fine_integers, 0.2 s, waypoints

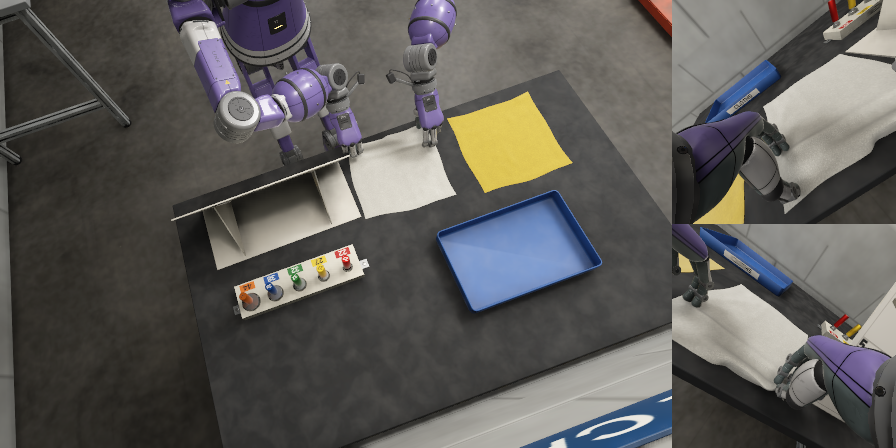R 392 35 17, 3 0 -100, 98 -19 3, 0, tips 18 46 121, 25 58 125, 5 51 122, -10 43 56. L 454 232 15, 0 0 -100, -98 19 0, 49, tips 15 -14 124, 23 -78 125, 6 -78 125, -10 -41 66. Base. Camera 1012 -238 1092, -38 10 -92, 47 88 -10
39202,3521,1666,24132,19820,390,0,1763,4569,12140,2477,5831,12546,511,5139,12248,-1009,4300,5591,45366,23239,1484,19984,-24232,-88,4907,1467,-1405,12445,2349,-7788,12511,641,-7836,12467,-975,-4051,6633,0,0,0

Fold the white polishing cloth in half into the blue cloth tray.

39228,3537,1569,24133,19821,366,0,1767,6125,11417,2161,4513,12014,539,4649,11969,-1008,4298,5604,45148,23316,982,19947,-24162,-204,4900,1477,-1501,12440,2372,-7866,12540,592,-7889,12514,-972,-4051,6581,4,0,0
